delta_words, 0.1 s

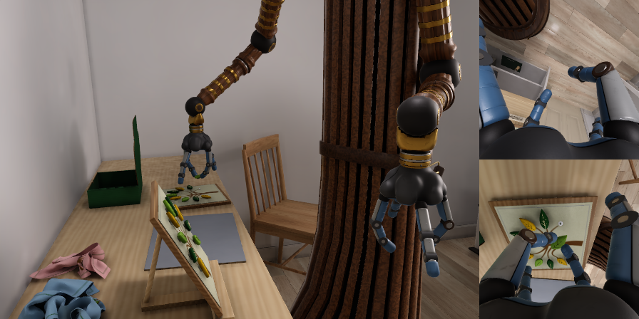R -188 456 1667, -1 100 0, 85 1 -52, 19, tips 0 -19 178, 116 0 177, 0 19 178, -117 0 177. L 357 401 825, 0 100 0, 99 0 -10, 56, tips 0 38 179, 146 0 157, 0 -38 179, -146 0 158. Base. Camera 545, -1 23 97, 100 3 0

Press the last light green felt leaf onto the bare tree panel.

R left 3 down 3 away 17 tipaway 0 close 15t500507496i500500500m500489494r502500500 L right 0 close 1t500500500i500500500m500500500r500500500 B500500500
